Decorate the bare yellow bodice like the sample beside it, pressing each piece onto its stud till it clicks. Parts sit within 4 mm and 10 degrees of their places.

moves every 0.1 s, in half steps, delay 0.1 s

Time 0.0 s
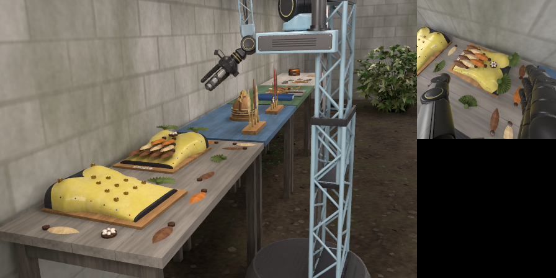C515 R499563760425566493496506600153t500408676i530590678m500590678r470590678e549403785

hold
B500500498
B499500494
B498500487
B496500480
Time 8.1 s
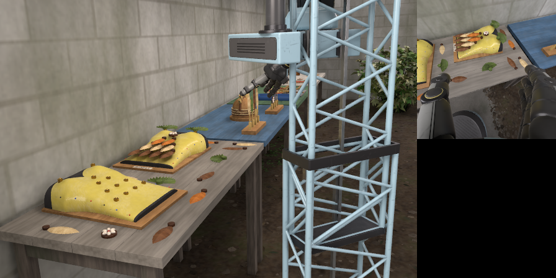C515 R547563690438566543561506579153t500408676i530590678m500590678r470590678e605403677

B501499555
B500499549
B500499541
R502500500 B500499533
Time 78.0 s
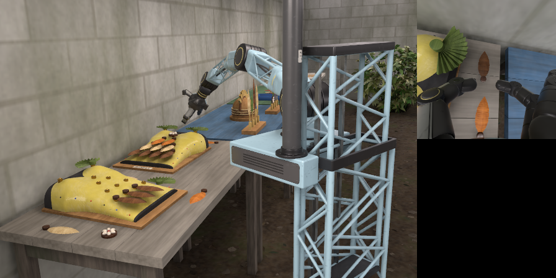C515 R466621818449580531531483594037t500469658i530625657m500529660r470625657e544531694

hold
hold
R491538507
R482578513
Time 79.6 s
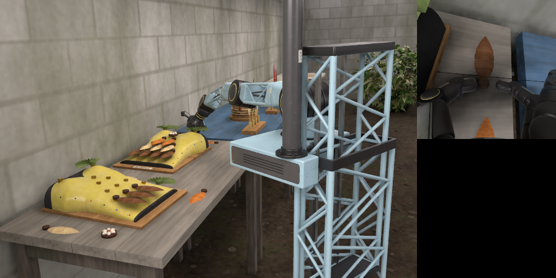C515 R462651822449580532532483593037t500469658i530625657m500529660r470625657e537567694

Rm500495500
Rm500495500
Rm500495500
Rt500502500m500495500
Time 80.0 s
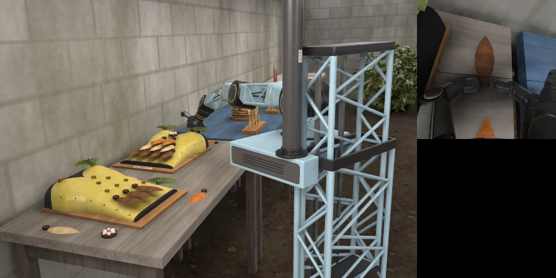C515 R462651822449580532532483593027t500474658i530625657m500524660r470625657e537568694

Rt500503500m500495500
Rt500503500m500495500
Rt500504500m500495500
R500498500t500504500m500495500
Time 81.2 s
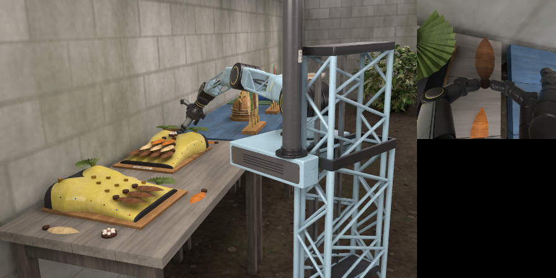C515 R462631822449579533532482593017t500477658i530613666m500516660r470611668e540547695

R496408446498476498500i500492505r500493504
R493428426500468500500t500509495i500492505m500486492r500495503
R493452414500464500500t500510494i500492505m500484490r500496502
R490474412498460500500t500512494i500493503m500482489r500496502
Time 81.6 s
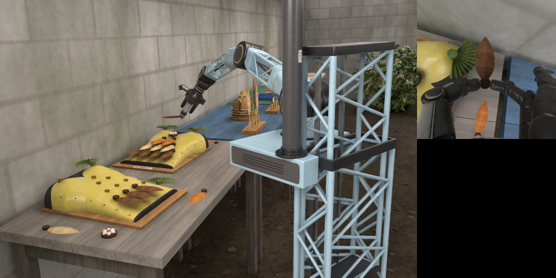C515 R461611811445580524516482597017t500477658i530603672m500516660r470603673e545524692

R488490411498460500500t500513493m500480487
R488494411498460500500t500514492i500497501m500477486r500497501
R492496408498458498500i500498501
R490500410498458498500t500516491m500476485r500497501
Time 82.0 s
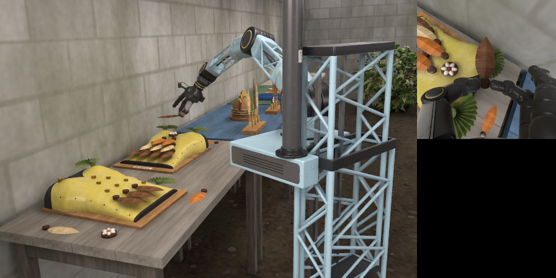C515 R458607791440580508488481598016t500477658i530596675m500516660r470599675e553512690

R490502410498460500500r500497501
R490502410496460501500
R488504409496460501500
R488506411498460500500
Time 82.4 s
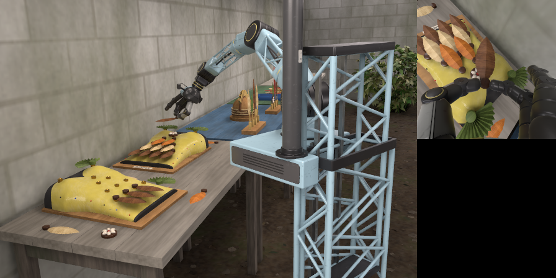C515 R456606771441580490460482590016t500477658i530595676m500516660r470595676e556507688

R490506410498460500500
R490508410498460498500
R488512411498460498500
R488510409498460500500
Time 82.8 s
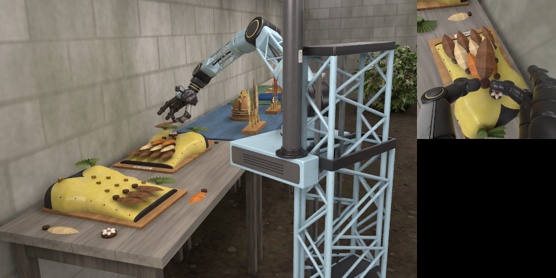C515 R454607751446580473436482575016t500477659i530595676m500516660r470595676e557504687

R490510410498460500500
R490510410500460498500
R488510411500458498500
R488510409498460500500
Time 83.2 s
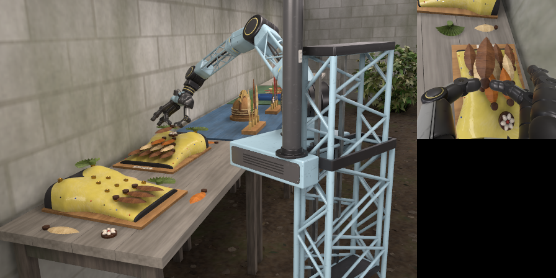C515 R452609732457580459417482553016t500477659i530595676m500516660r470595676e554502685

R490512410498460500500
R490510410498460498500
R488508409500460498500
R488508409500462498500
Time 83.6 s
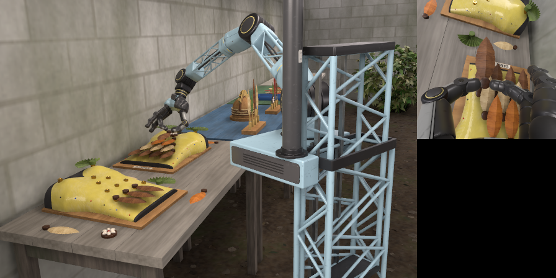C515 R450611712471580447405482526016t500477659i530595676m500516660r470595676e549501684

R490508410500462500500
R490508410498460500500i500499500m500478488r500499500
R488508411498460498500t500513492m500482490r500499501
R488508409500460498500t500515492m500479489
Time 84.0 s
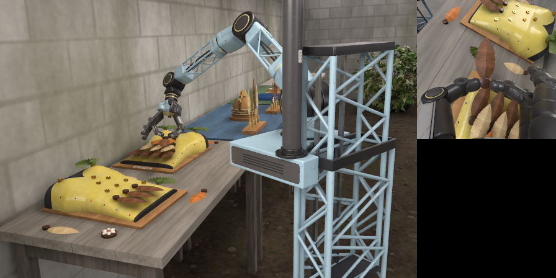C515 R448613692487580441402482497016t500477658i530594676m500516660r470594676e543499681

R490508410500462500500t500516491m500477486
R492506410500462500500i500501500m500476485
R490506410500462500500t500513493i500499501m500480488r500499500
R488508409500460498500t500509495i500497501m500485492r500498501
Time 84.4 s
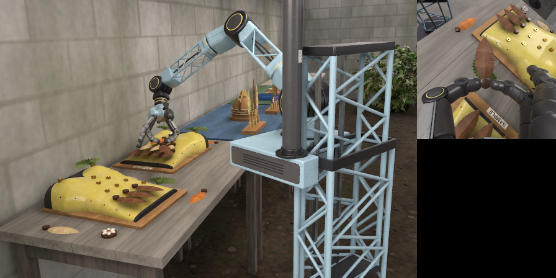C515 R446614672505580440407482469016t500478658i530594676m500517662r470594677e534498677

R490508410500460498500t500508495i500498501m500487493
R490508410500462500500r500500499
R490508410500462500500i500502499m500486492r500501499
R490510408500462500500t500508496m500487493
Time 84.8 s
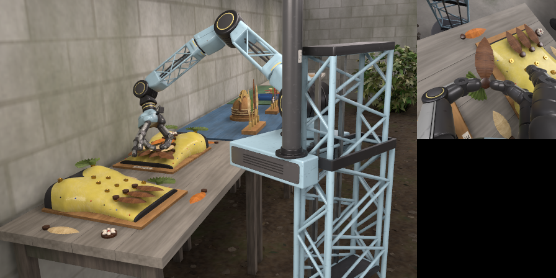C515 R444616653523580444420483443016t500477658i530592677m500517662r470592678e524498671

R490512408500462500500
R490514408500462498500r500501500
R490518410500460498500i500501500
R491526414500462500500
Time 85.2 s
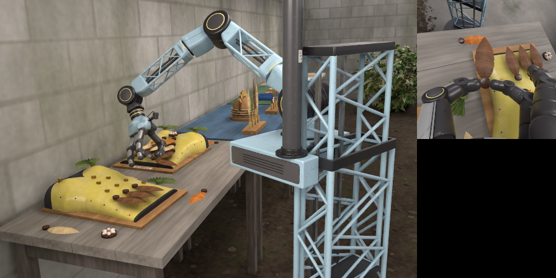C515 R442619633538580453440483422016t500477658i530594676m500516662r470594677e512499664

R493532432500472500500t500509495m500486492
R495534456500482500500t500508496m500487493
R497522480500490500500
hold
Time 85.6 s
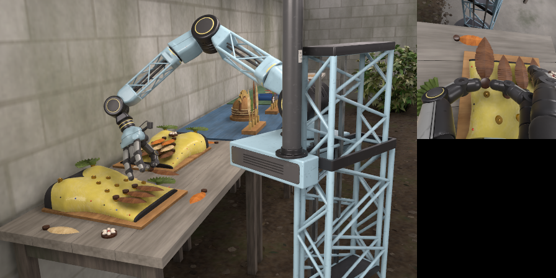C515 R441625619548580463459483411016t500477658i530595676m500516662r470594677e501503658

hold
hold
R500500500i500509496r500508496
Ri500514492r500514493
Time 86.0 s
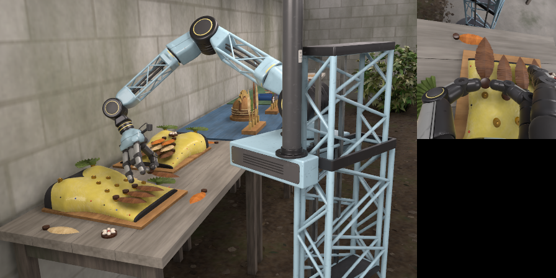C515 R441626618548580463460483410016t500477658i530595676m500516662r470594677e500503657

Ri500514492r500514492
Ri500513491r500513492
Ri500513491r500513491
Ri500513490r500513491
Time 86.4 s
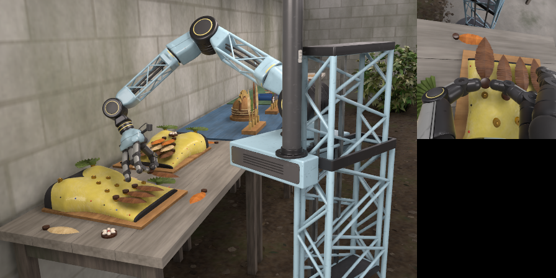C515 R441626618548580463460483410016t500477658i530610668m500516662r470609669e500503657

Rr500512490
Ri500507494r500508493
hold
hold
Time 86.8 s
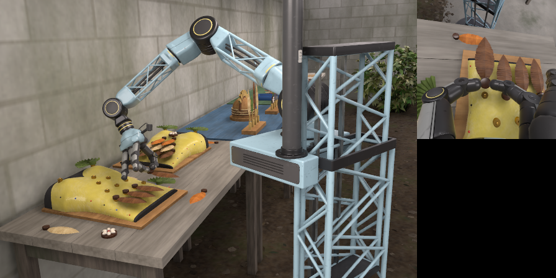C515 R441626618548580463460483410016t500477658i530623658m500516662r470622659e500503657

R481514505500502500500
R463528508500504500500
R463532508500504500500
R476524504
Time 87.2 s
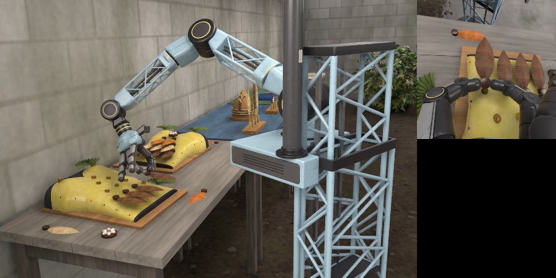C515 R437629619548580463458483411016t500477658i530625656m500516662r470623659e497507657

R490516502500502502500
R496514501
R500512500e501512508
R500510500
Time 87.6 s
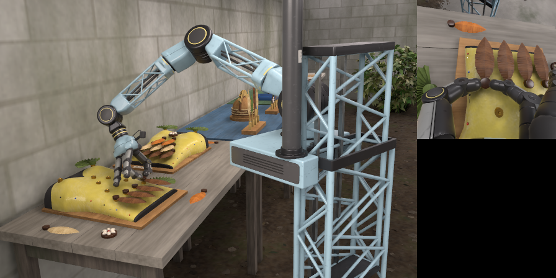C515 R433634619547580462457483411016t500477658i530625656m500516662r470623659e495511657

R500506500
R500504502
hold
hold
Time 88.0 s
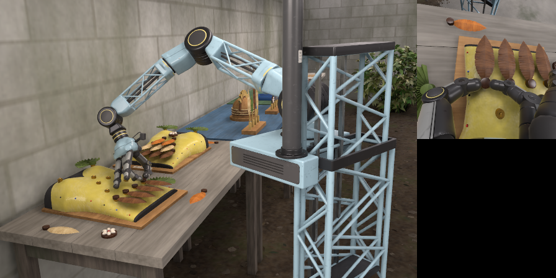C515 R433635619547580462457483411016t500478658i530625656m500517662r470623659e495513658

R502506502
R502510502
R500514502
R500518502
R500520502i500501499r500505495
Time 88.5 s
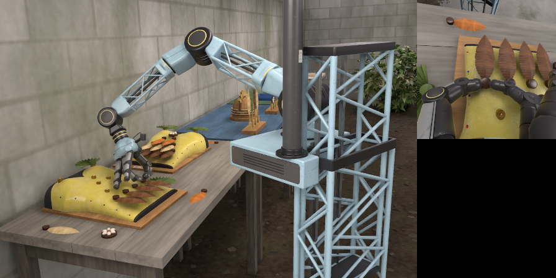C515 R433636619547580462457483411017t500478658i530625656m500518661r470623659e494513658

R500522502
hold
hold
R500508502
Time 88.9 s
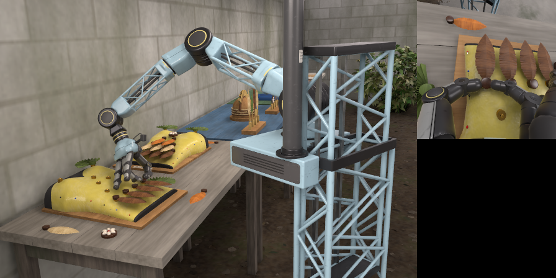C515 R433636619546580462457482411017t500478657i530626655m500518660r470624658e494514658

R500498500r500504496
R502492500
R502486502
R502488502
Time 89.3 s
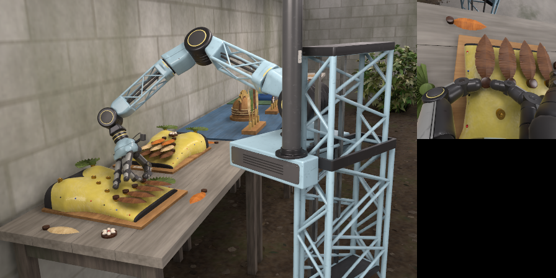C515 R433636619546580462457483411016t500478658i530626655m500517662r470625657e495513658

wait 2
Rt500503498m500493496r500502498
R502496500t500500499m500499500r500501500
Rt500499500m500501500
hold
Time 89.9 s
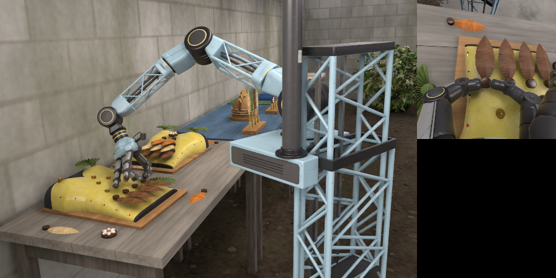C515 R433635619547580462457483411016t500478658i530626655m500518662r470625656e495513658

R500494500t500498501m500502500r500499501
R500488500t500497500m500504499
R500476502t500494500i500499501m500506498r500500501
R497468505500504500500t500491500m500508498
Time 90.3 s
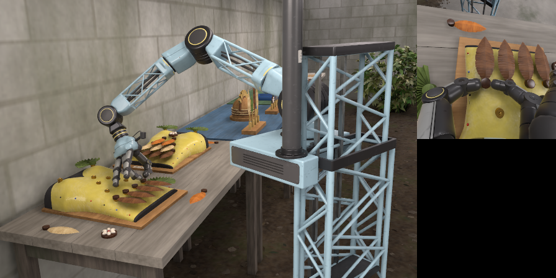C515 R433634619547580462457483411020t500477658i530626655m500520662r470625657e495512658

R490470514500518500500t500492500m500508499
R482476525500532500500t500496500
R479480532498538500500t500499500m500502500
R478482530498538500500
